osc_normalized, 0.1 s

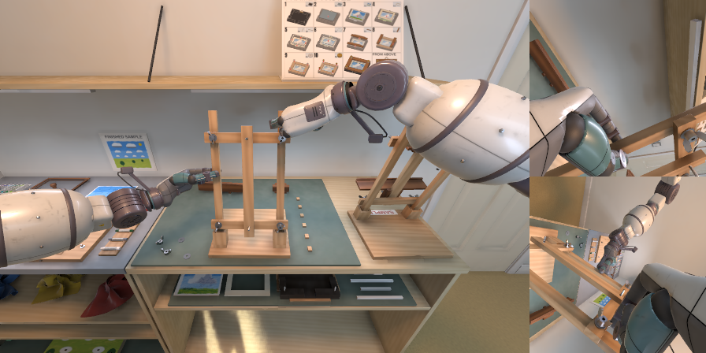R 784 -54 1267, 86 28 -42, -36 92 -14, 0, tips 29 55 100, 25 63 155, 9 55 93. L 795 158 1120, 6 -98 20, -96 0 27, 1, tips 22 -44 153, 24 -74 154, 9 -56 78. Base. Head 0 30. Camera 217 0 1444, 87 0 -50, 0 -100 0

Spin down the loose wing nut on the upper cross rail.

[-0.004, -0.029, -0.023, 0.000, 0.000, 0.000, 1.00, 0.000, 0.000, 0.000, 0.000, 0.000, 0.000, 0.000, 0.000, 0.000, 0.000, 0.000, 0.000, 0.000, 0.000, 0.000, 1.00, 0.000, 0.000, 0.000, 0.000, 0.000, 0.000, 0.000, 0.000, 0.000, 0.000, 0.000, 0.000, 0.000, 0.000]
